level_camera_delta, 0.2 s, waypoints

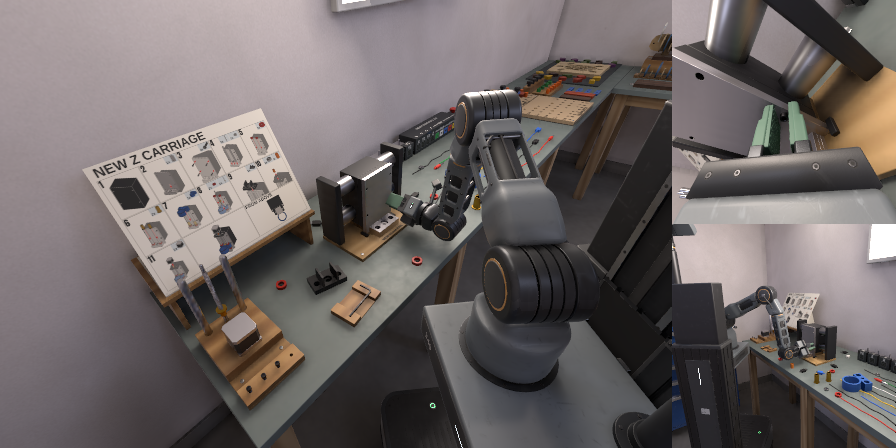R 132 555 825, -71 0 71, 47 75 47, 14. Base. Camera 637, -5 61 79, 100 8 0

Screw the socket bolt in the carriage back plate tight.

R500500500540500461500 B500500500
